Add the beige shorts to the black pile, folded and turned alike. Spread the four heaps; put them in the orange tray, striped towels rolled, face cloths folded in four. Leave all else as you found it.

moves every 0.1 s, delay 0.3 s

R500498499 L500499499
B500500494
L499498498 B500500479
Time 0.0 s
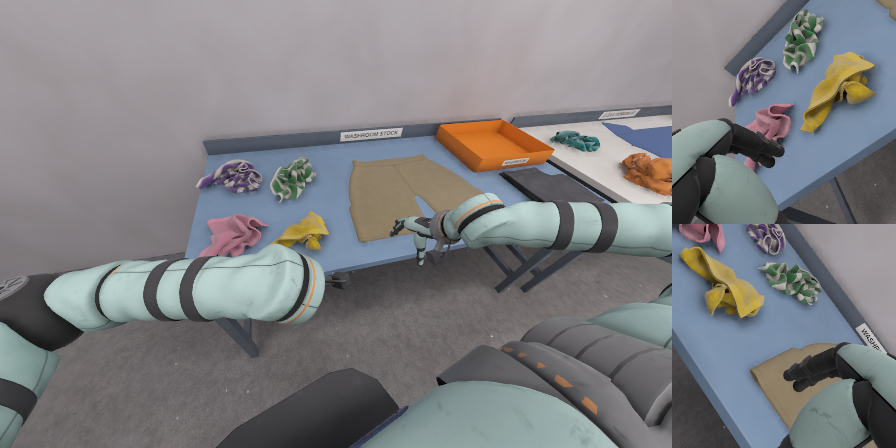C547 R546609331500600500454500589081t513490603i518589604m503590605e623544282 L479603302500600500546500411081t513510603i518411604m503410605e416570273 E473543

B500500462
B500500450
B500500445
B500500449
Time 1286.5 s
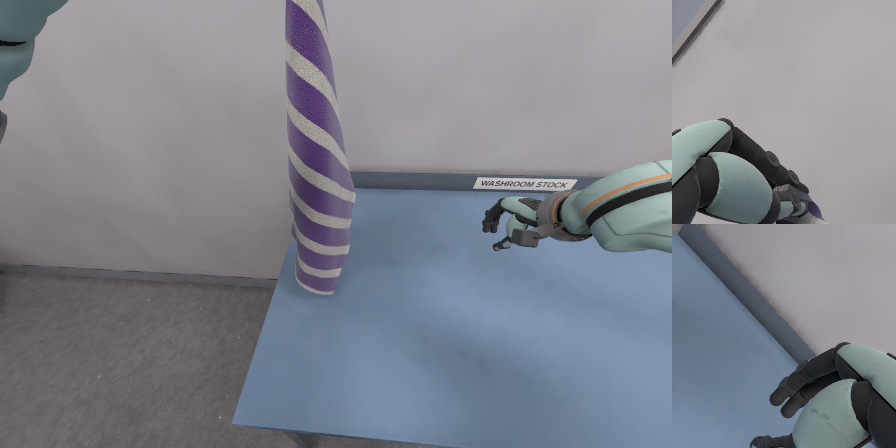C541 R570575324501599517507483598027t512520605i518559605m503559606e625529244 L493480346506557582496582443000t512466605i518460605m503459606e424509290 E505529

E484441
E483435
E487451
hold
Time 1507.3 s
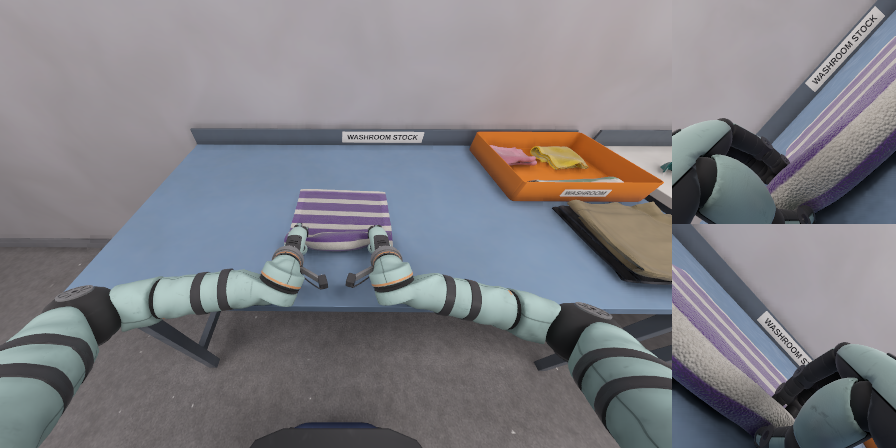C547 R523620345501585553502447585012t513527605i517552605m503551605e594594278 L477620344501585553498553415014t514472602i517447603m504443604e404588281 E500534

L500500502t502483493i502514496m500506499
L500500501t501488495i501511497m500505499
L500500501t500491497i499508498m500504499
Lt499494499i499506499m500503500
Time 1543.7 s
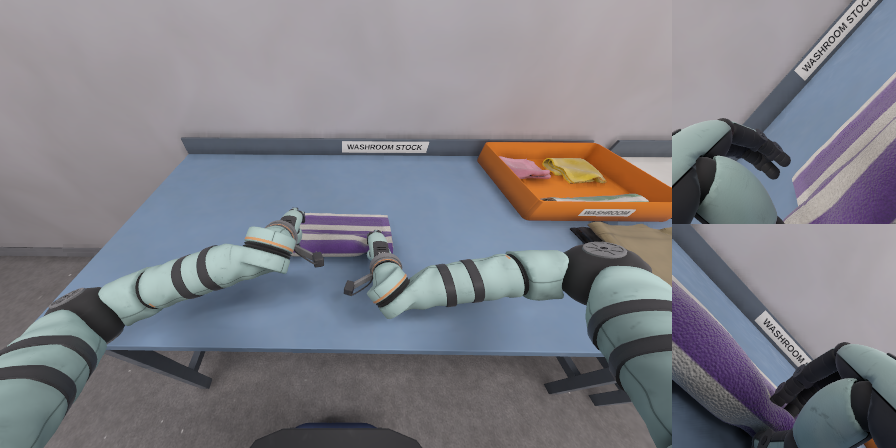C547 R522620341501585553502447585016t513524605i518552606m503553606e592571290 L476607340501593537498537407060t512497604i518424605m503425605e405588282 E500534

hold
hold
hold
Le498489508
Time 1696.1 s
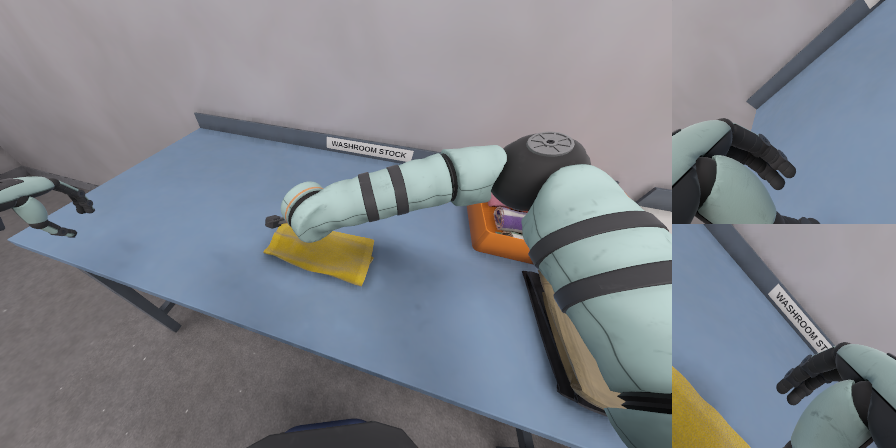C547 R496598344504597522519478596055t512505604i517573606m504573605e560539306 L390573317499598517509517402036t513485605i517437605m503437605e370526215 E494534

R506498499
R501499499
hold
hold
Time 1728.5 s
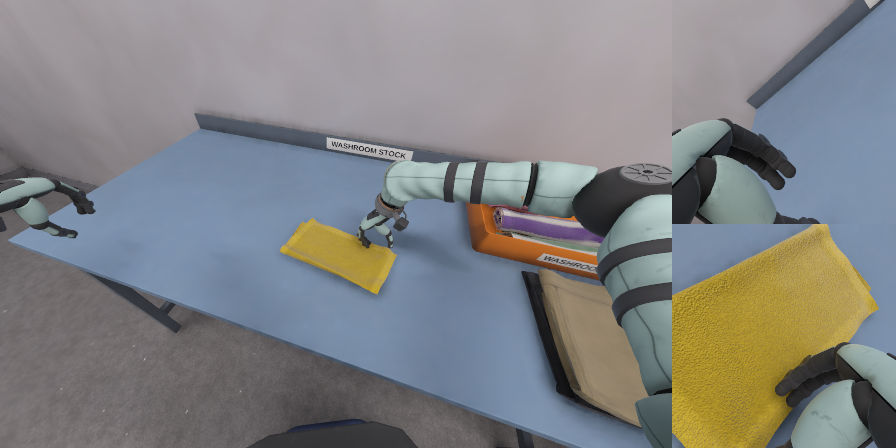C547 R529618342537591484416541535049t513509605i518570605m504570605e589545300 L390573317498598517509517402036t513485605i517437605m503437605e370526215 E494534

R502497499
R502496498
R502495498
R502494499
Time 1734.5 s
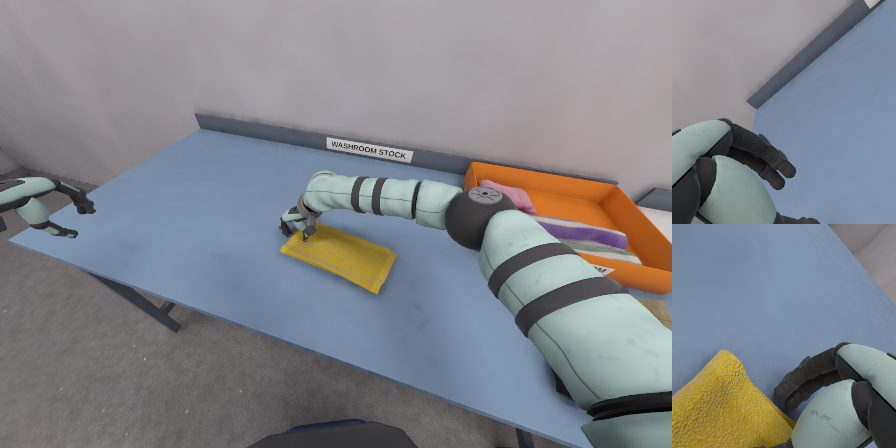C547 R474623352505600498410506542043t512512605i518567605m504567605e553559307 L390573317498598517509517402036t513485605i517437605m503437605e370526216 E494534

Rt500512500i500488500m500488500
Ri500488500m500488500
R501501499t501506500i500488500m500488500
Rt502515496i500491497m500495498
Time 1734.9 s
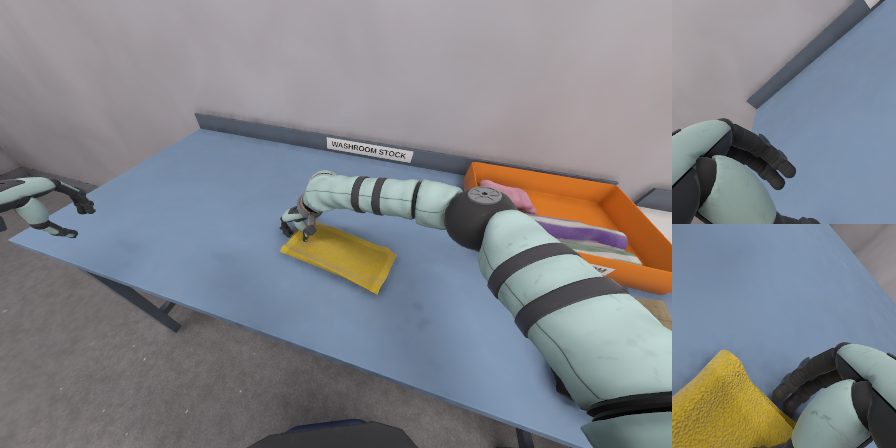C547 R474623352505600498410506542037t512513605i518562605m504562605e553559307 L390573317498598517509517402036t513485605i517437605m503437605e370526216 E494534

Rt504531489i499483493m500491496
Rt506541480i499478488m500488493
Rt505532483i499482491m500490495
Rt504528485i500482491m501490496
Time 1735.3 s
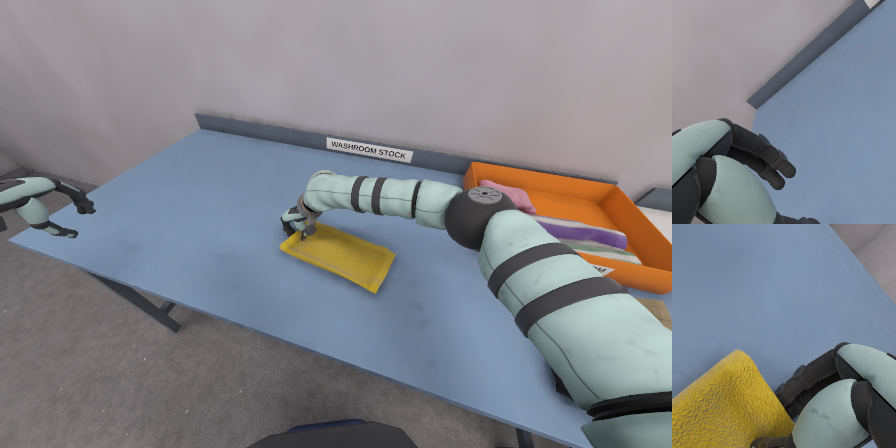C547 R474623352506600498410506542015t512522604i517548604m504550604e553559307 L390573317498598517509517402036t513485605i517437605m503437605e370526216 E494534

Rt504528484i499481490m501490496
Rt504529484i499480490m501489496
hold
Rt503527486i499480491
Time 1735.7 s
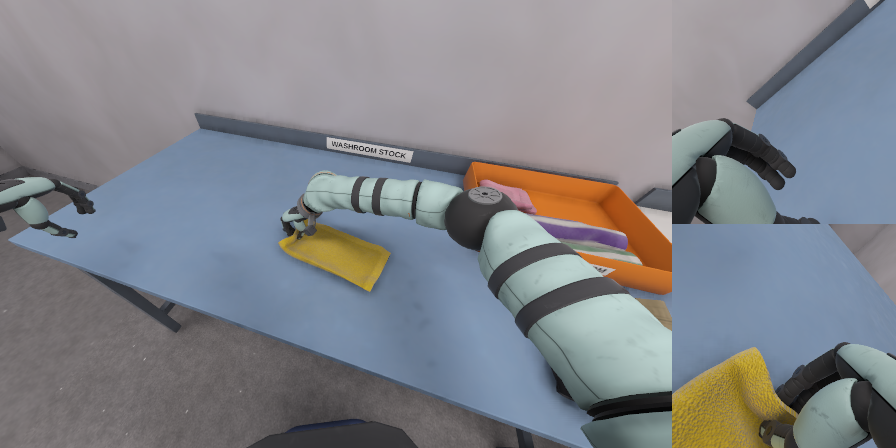C547 R474623352505600498410506542003t514532602i517547603m503548603e553559307 L390573317498598517509517402036t513485605i517437605m503437605e370526215 E494534

Rt503525488i499481492m501490496
Rt502522490i500483493m501491496
Rt502519492i499486494m501492497
Rt501516494i499488495m500493497
Rt501513495i502490496m500494498
Rt501511496i502491497m500495498
Rt501509498i501492498m500495499
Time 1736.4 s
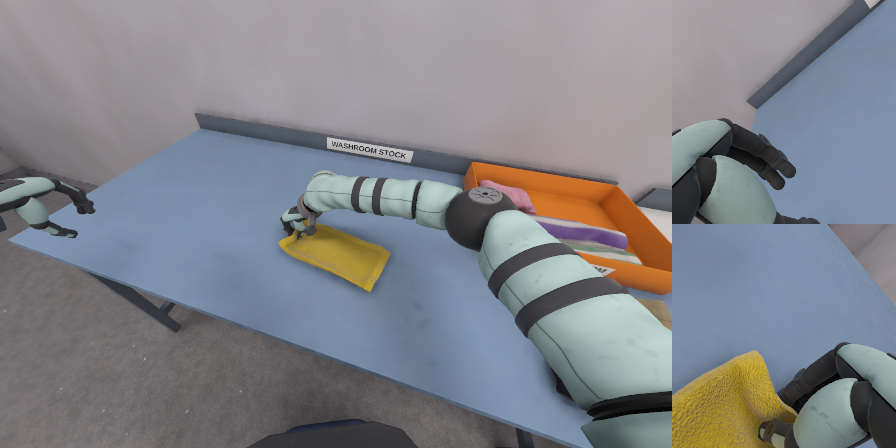C547 R474623352505600498409505542003t513531603i515546604m504547604e553559307 L390573317499598517509517402036t513485605i517437605m503437605e370526216 E494534

Rt500508498i500493498m500496499
hold
Rt500507498i501494498
Rt500505499i501495499m500497499
Rt500504499i500496499
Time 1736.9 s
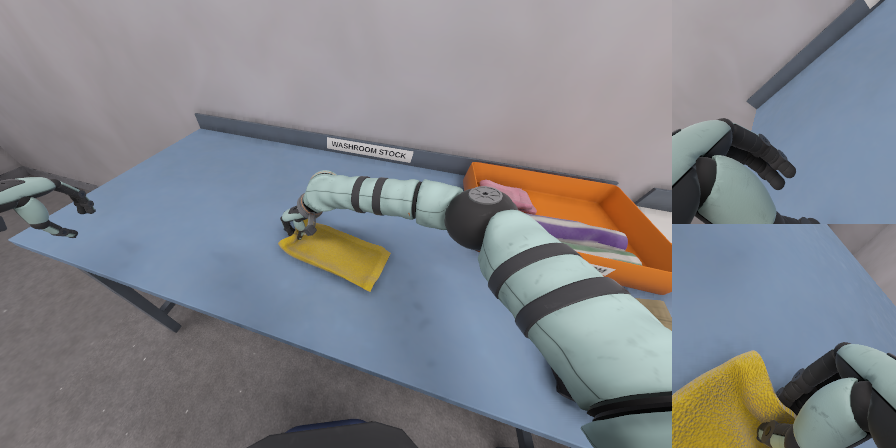C547 R474622352505600498410505542004t513530604i517547605m504547605e553559307 L390573317499598517509517402036t513485605i517437605m503437605e370526216 E494534

Rt499503499i500497499m500498499
Rt499502500
Ri500498499
R502501498t499501500
R503497498500500502500
R504492497501500503500m500498500
R504488496502500503500t499501500
R505486496502500503500
R506486496501500503500e511492500
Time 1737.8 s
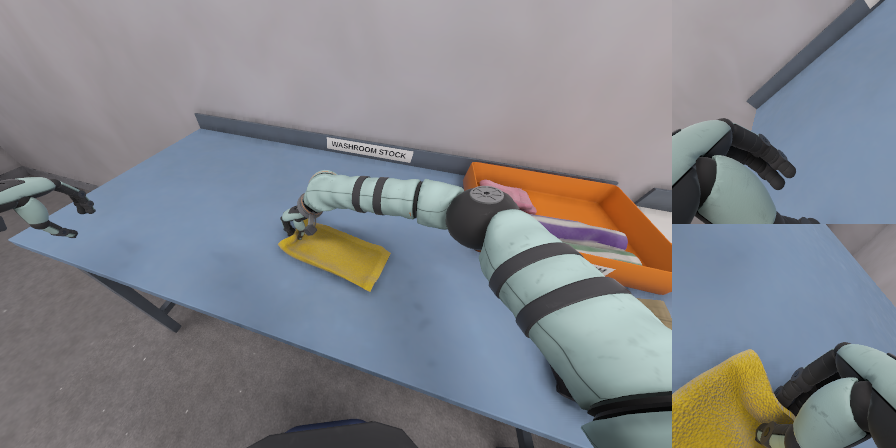C547 R474622352504600498409505542006t513529604i518548606m503547605e554558307 L390573317499598517509517402036t513485605i517437605m503437605e370526216 E494534

R508487495501500503500e512492500
R510488495501500503500e514494500
R510487495501500503500
R509487495501500503500
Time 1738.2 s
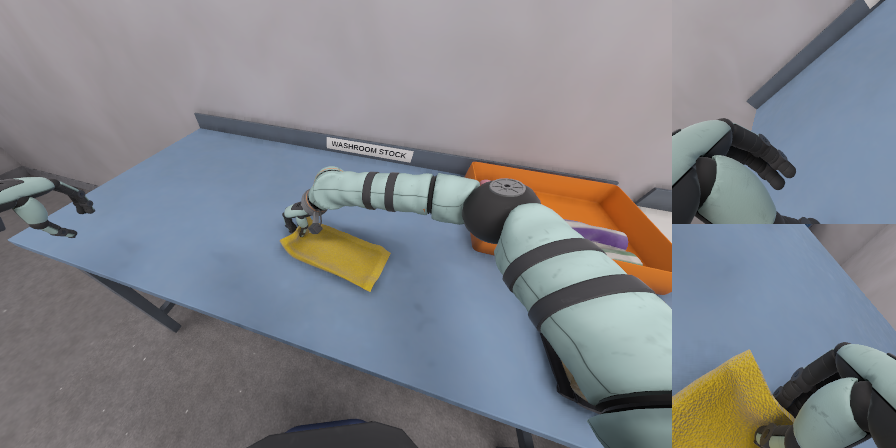C547 R476617351500600501409499542007t513528605i518547605m503546606e560555307 L390573317498598517509517402036t513485605i517437605m503437605e370526215 E494534

R509487495501500503500
R510488494501500503500
R511488494501500503500
R511489494501500503500
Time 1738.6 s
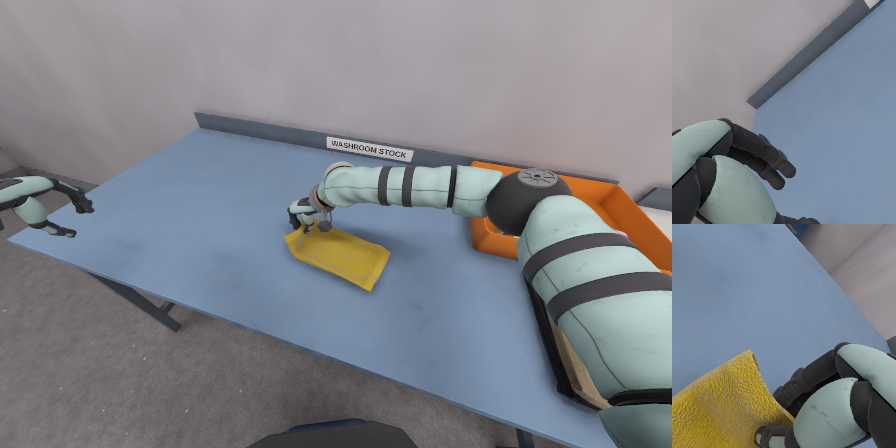C547 R479612349495600503410494542007t513528605i518547605m503546606e567551307 L390573316499598517509517402036t513485605i517437605m503437605e370526215 E494534

R510489494501499502500
R510489494501499502500
R511488494501500503500
R510489495501500503500
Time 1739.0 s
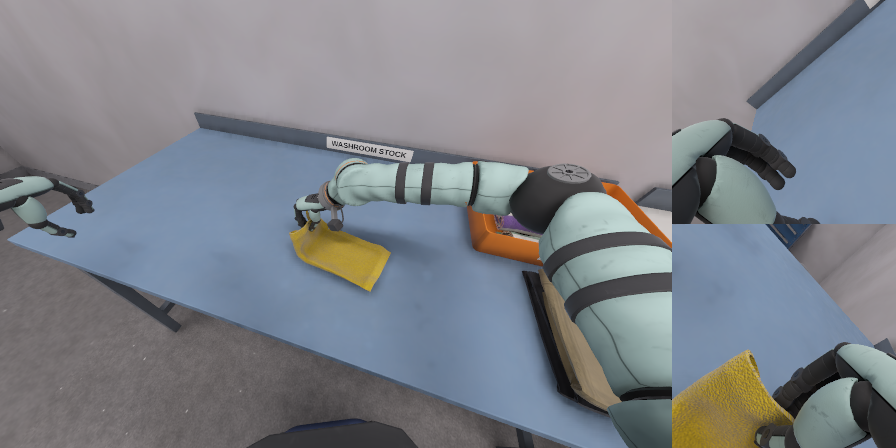C547 R484607347491599505410489543007t513528605i518547605m503546606e574548306 L390573316499598517509517402036t513485605i517437605m503437605e370526215 E494534

R509490495501500503500
R509491495501500503500
R510491495
R510490494501500502500
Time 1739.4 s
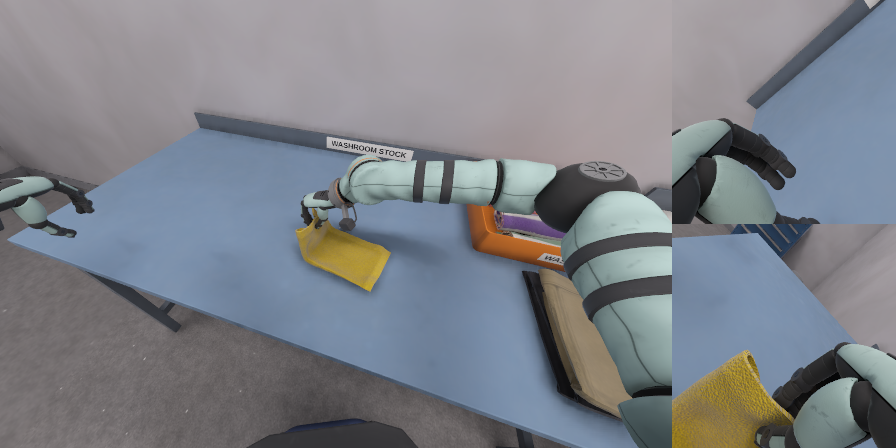C547 R487602345487599507410485542006t513528605i518547605m503546606e580547304 L390573316499598517509517402036t513485605i517437605m503437605e370526215 E494534

R509490495501500503500
R509490495501500503500
R508491495501500503500
R506494497
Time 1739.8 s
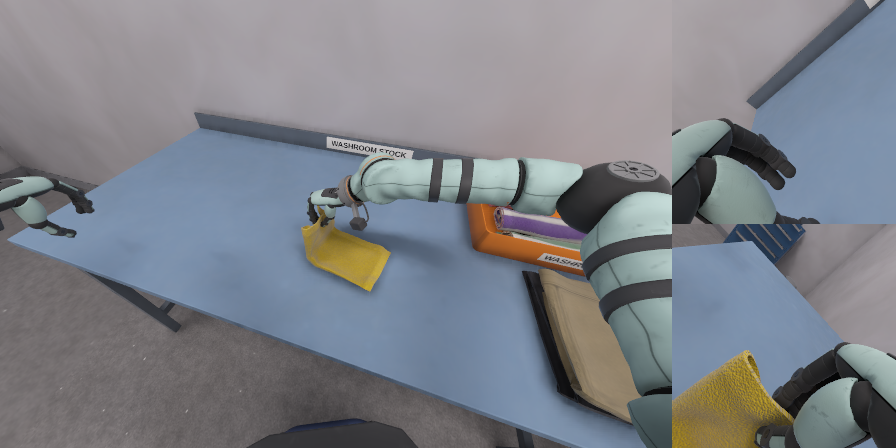C547 R491599344483598508411481542006t513528605i518547605m503546606e586545302 L390573316499598517509517402036t513485605i517437605m503437605e370526215 E494534

hold
hold
hold
hold
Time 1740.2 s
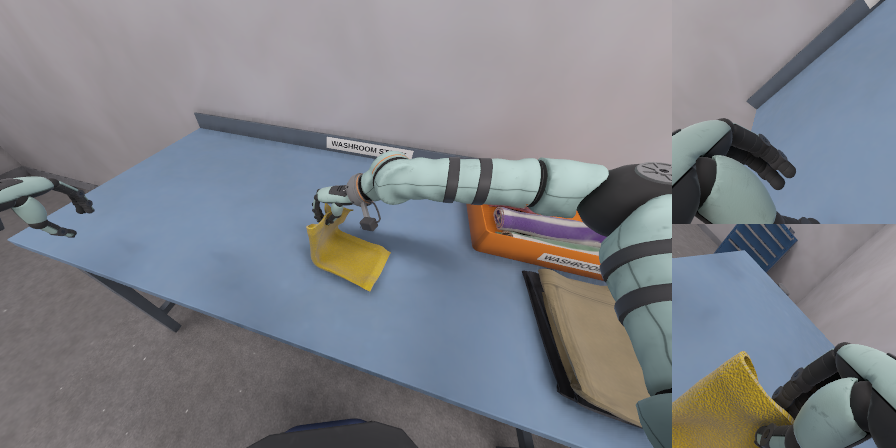C547 R494595342479597510412477541006t513528605i518547605m503546606e590544300 L390573317498598517509517402036t513485605i517437605m503437605e370526215 E494534

R501499498
hold
hold
hold
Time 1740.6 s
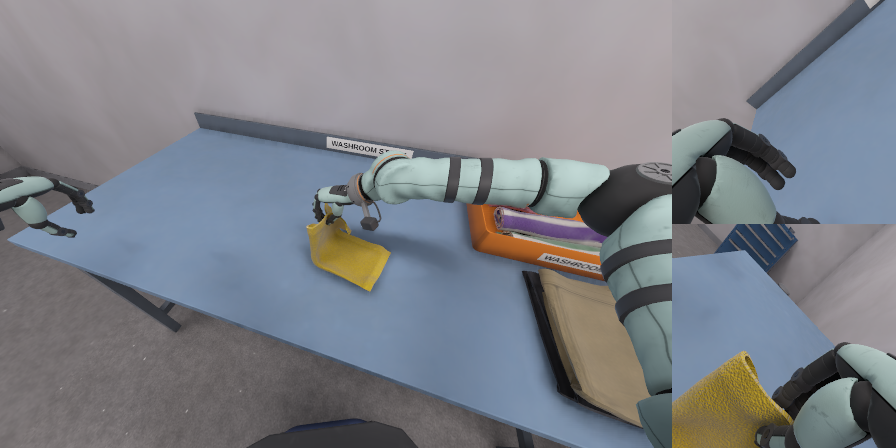C547 R494596342480597510412477541006t513528605i518547605m503546606e590544300 L390573317499598517509517402036t513485605i517437605m503437605e370526215 E494534

R505498497501500501500
R510497495501500503500
R512497493501500504500
R512497494502500504500
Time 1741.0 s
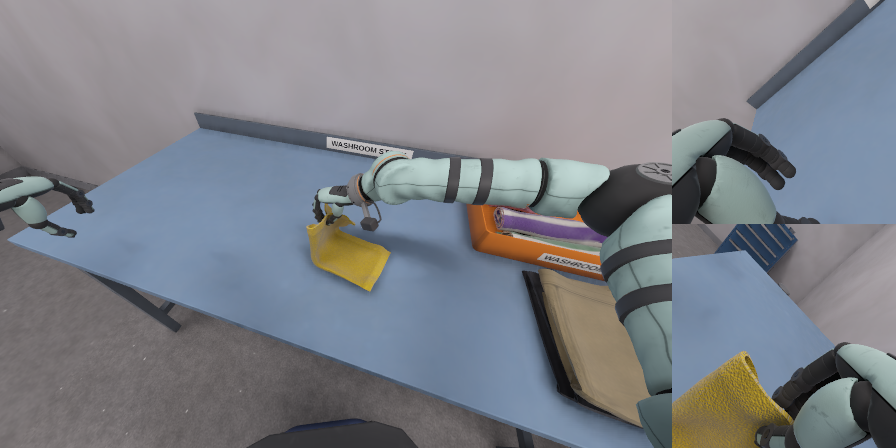C547 R494596342480597510412477541006t513528605i518547605m503546606e590544300 L390573317498598517509517402036t513485605i517437605m503437605e370526215 E494534

R511497494502500503500
R510498493502500503500
R511499493501500504500
R512501493501499503500
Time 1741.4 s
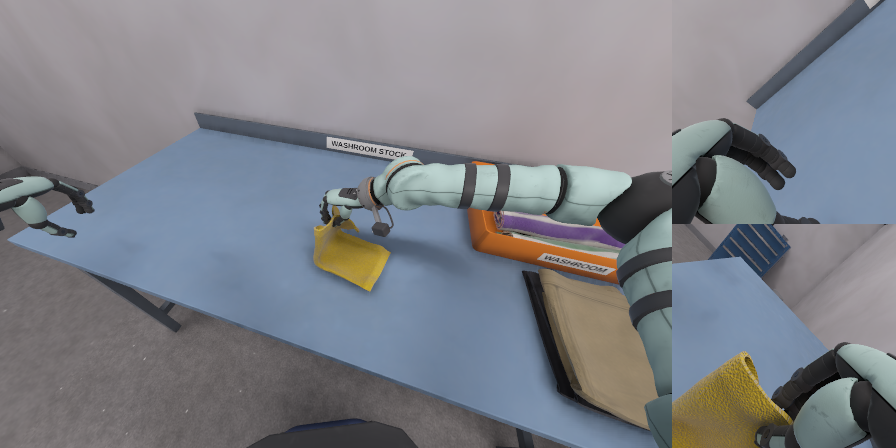C547 R498595340475596512413472541006t513528605i518547605m503546606e596545297 L390573317498598517509517402036t513485605i517437605m503437605e370526215 E494534

R512502494501499503500
R512502494501500503500
R511503493501500503500
R511504493501500503500
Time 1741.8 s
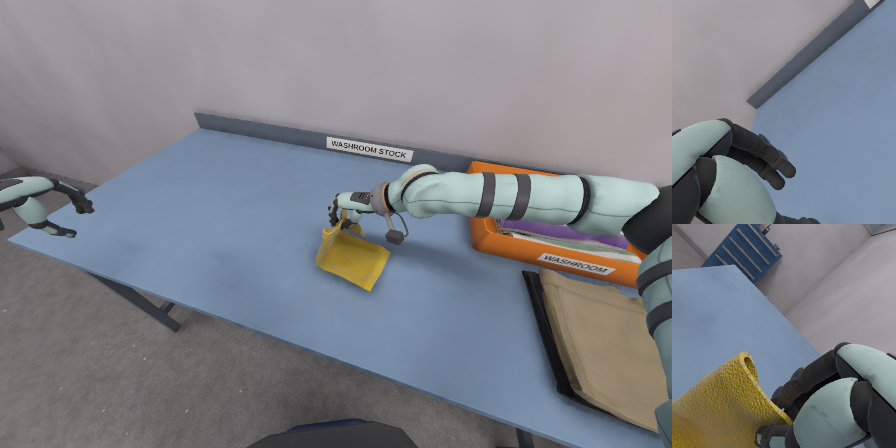C547 R503595338470594514414467540006t513528605i518547605m503546606e602546293 L390573317499598517509517402036t513485605i517437605m503437605e370526215 E494534

R511505494502500503500
R511505494502500503500
R510505494501500503500
R509506494501500503500
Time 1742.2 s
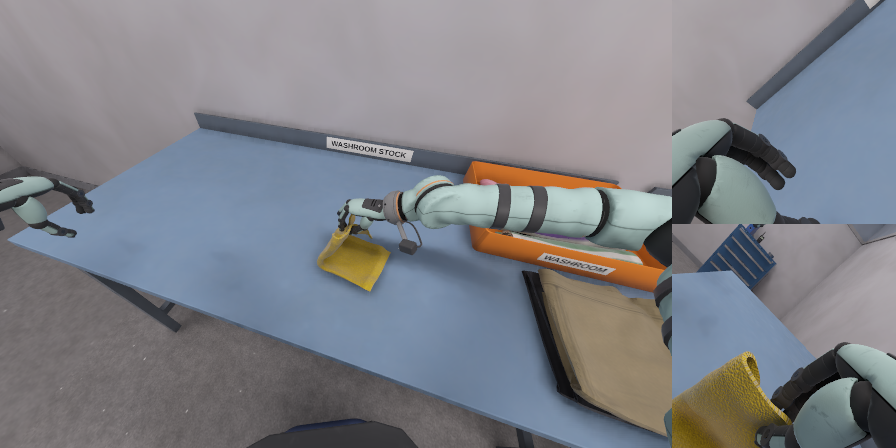C547 R508597336466593516416462539006t513528605i518547605m503546606e607548289 L390573317499598517509517402036t513485605i517437605m503437605e370526215 E494534

R509507494501500503500
R509507494501500503500
R509507494501500503500
R509506495501500502500
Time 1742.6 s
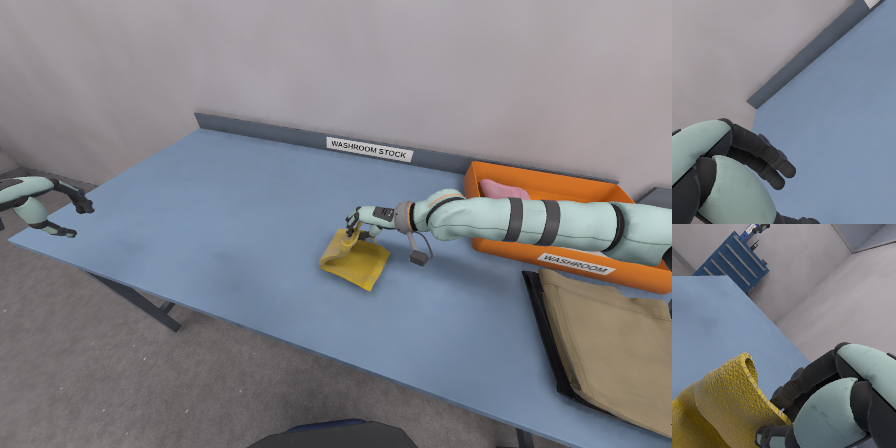C547 R512600334462591518418458538006t513528605i518547605m503546606e611550286 L390573317498598517509517402036t513485605i517437605m503437605e370526215 E494534

R505503496501500501500
hold
hold
hold
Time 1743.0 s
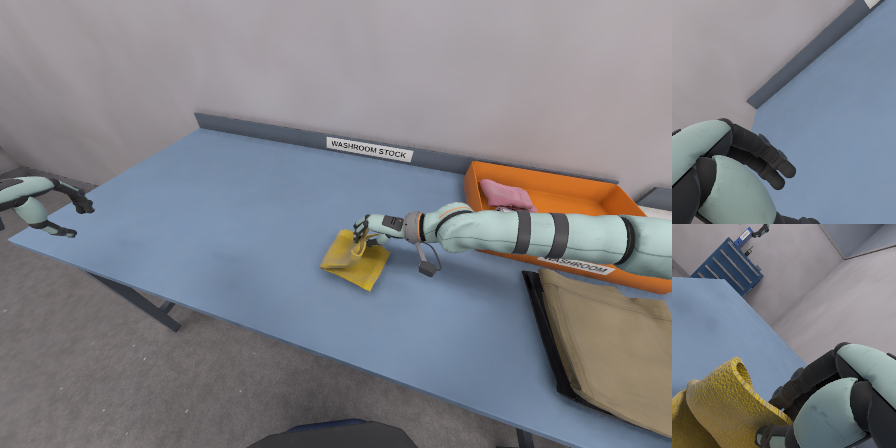C547 R516603332458589519420454538006t512528605i518547605m503546606e614552282 L390573317498598517509517402036t513485605i517437605m503437605e370526215 E494534

hold
hold
R499499498
hold
hold
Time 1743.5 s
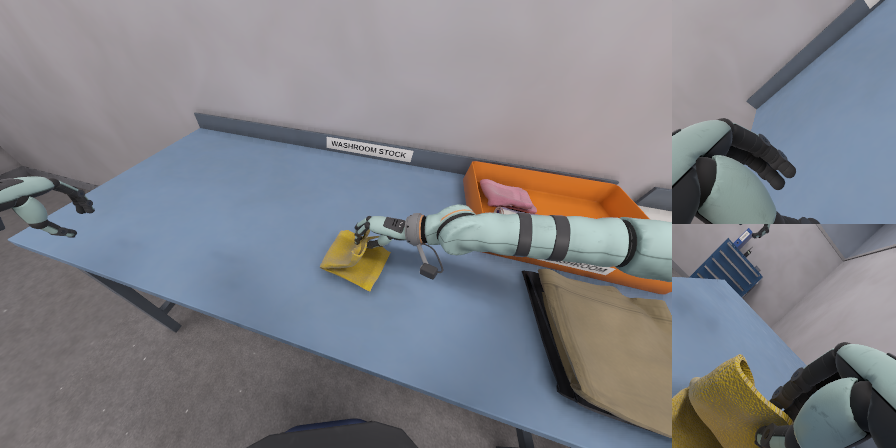C547 R516604332458588520420453537006t512528605i518547605m503546606e615552282 L390573317498598517509517402036t513485605i517437605m503437605e370526215 E494534

hold
hold
R502502498501500502500
R505505496501500503500
R506506496501500503500
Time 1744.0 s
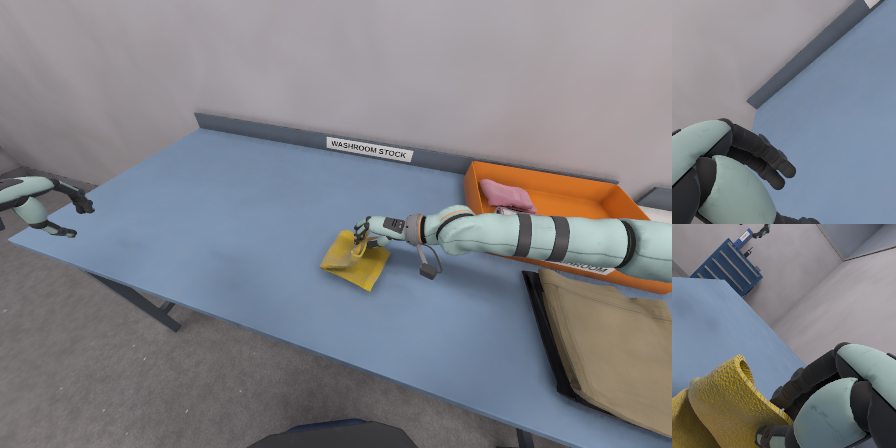C547 R516604332458588520420453537006t512528605i518547605m503546606e614553282 L390573317498598517509517402036t513485605i517437605m503437605e370526215 E494534

R506505496502500502500
R506505495502500502500
R505506495501500503500
R505506496501500503500
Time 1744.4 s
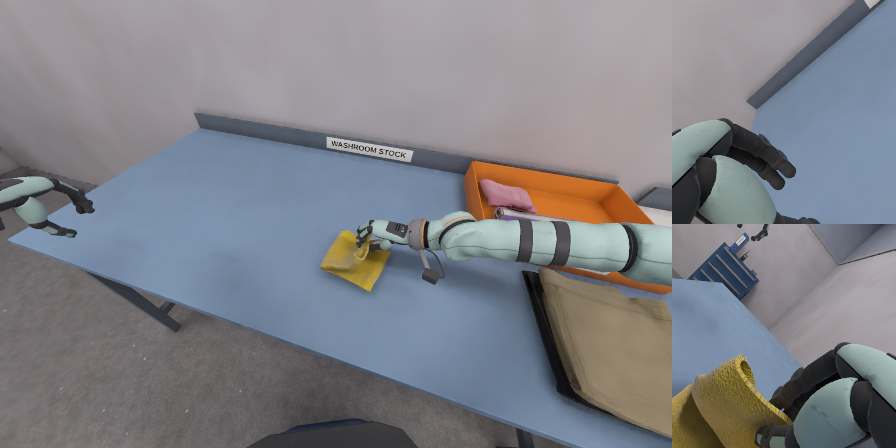C547 R518606331455587521422450537006t512528605i518547605m503546606e615553281 L390573317498598517509517402036t513485605i517437605m503437605e370526215 E494534

R505505496501500503500
R505505496501500503500
R505506496501500502500
R505506496502500502500
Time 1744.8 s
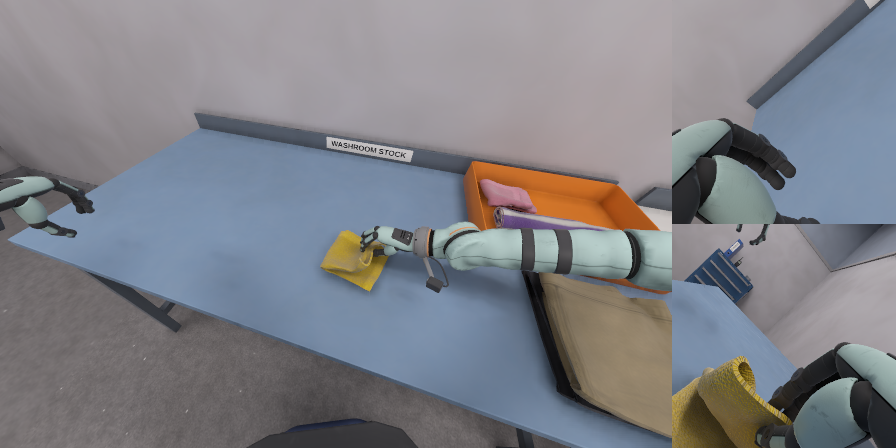C547 R520609330451584523424446536006t512528605i518547605m503546606e616553280 L389573317498598517509517402036t513485605i517437605m503437605e370526215 E494534

R505506497502500503500
R504505497501500503500
R504505497501500502500
R505506497501500502500
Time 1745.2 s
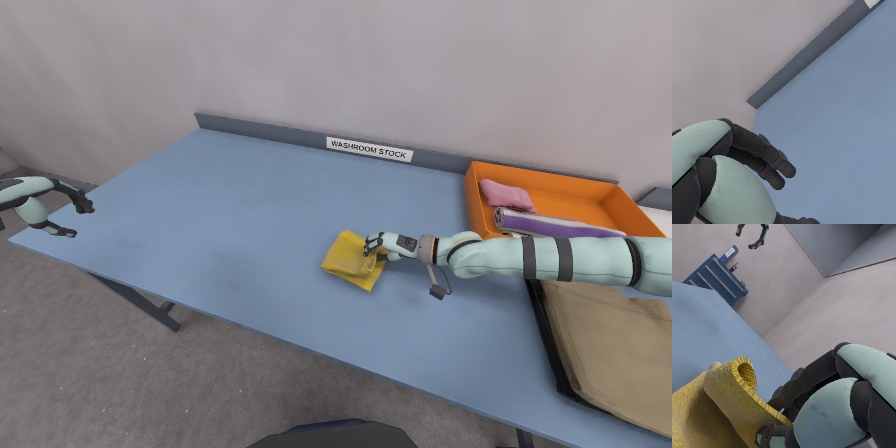C547 R522612329448582524426443535006t512528605i518547605m503546606e617554279 L390573317498598517509517402036t513485605i517437605m503437605e370526215 E494534

R504505497501500502500
R502502498
R501500498
hold
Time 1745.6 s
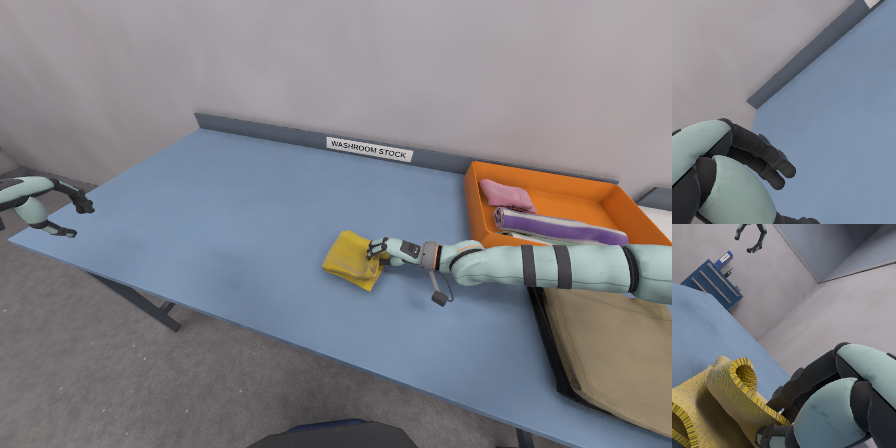C547 R524615328445580525428439534006t512528605i518547605m503546606e618555278 L390573317498598517509517402036t513485605i517437605m503437605e370526215 E494534

hold
Rt500502500i500499500
R501498499t500497500i500504501m500505500
R502498499t500489500i500514501m500515500
R502499498t500483500i500520500m500521500
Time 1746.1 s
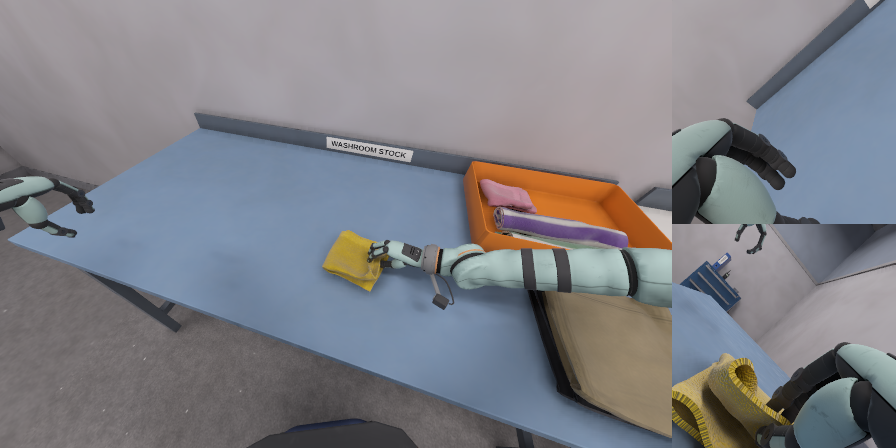C547 R525616328444579526428439533006t512528605i518547605m503546606e618556278 L389573317498598517509517402036t513485605i517437605m503437605e370526215 E494534

R503499497i500518499m500517499
R503498497m500510499
R503497497i500504499
R504496497m500502500
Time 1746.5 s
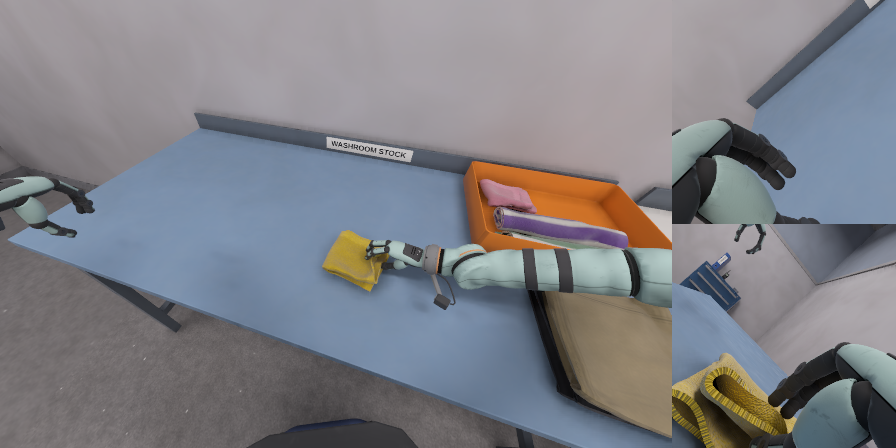C547 R525616327444579526429439533032t512517605i518561606m503562606e618556277 L390573317498598517509517402036t513485605i517437605m503437605e370526215 E494534

R506495497500500499500
R508494496499500498500
R510493495499500497500
R511491494498500497500
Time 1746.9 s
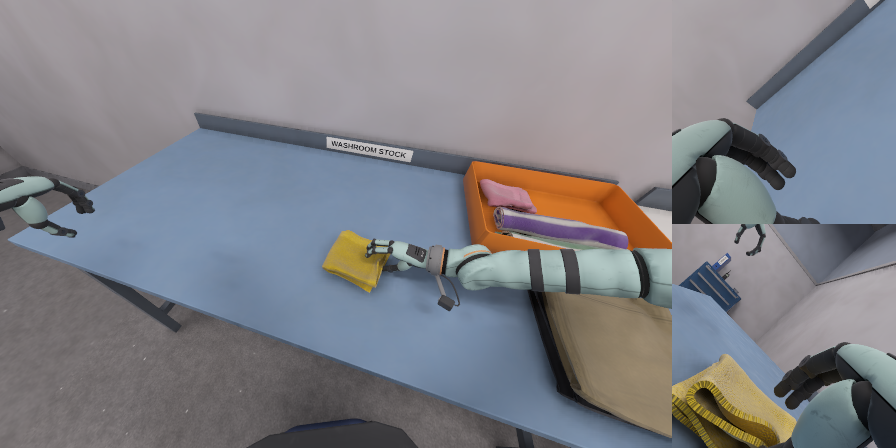C547 R527615327444579526428439533045t512511605i518568605m503568605e619554276 L389573317498598517509517402036t513485605i517437605m503437605e370526215 E494534

R513487492497500496500
R514483492497500494500
R511480493497500493500
R508480495497500493500
